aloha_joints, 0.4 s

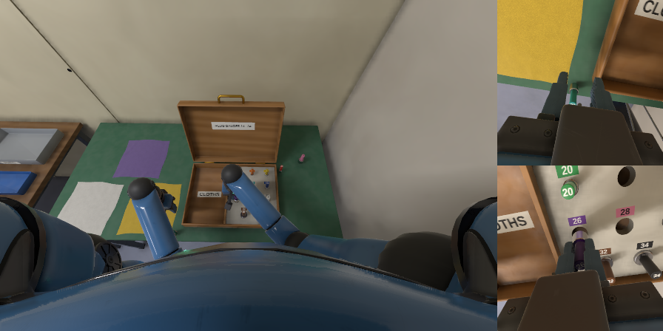R joints -42 9 93 0 -102 42, 385 59 83, 0 0 -100, -1 -100 0, 15. L joints 27 -13 123 0 -110 -28, 314 336 117, 0 -1 -100, -1 -100 1, 35. Torso joints 815. Base. Head 0 60. Camera 96 1 874, 50 0 -87, 0 -100 0
[0.478, -0.231, 2.149, 0.005, -1.920, -0.482, 0.37, -0.735, 0.152, 1.629, -0.004, -1.780, 0.741, 0.16, 0.815, 0.000, 0.000, 0.000, 0.000, 1.052]

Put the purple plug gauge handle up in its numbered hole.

[0.479, -0.232, 2.150, 0.005, -1.920, -0.483, 0.37, -0.733, 0.156, 1.610, -0.004, -1.765, 0.739, 0.00, 0.815, 0.000, 0.000, 0.000, 0.001, 1.051]
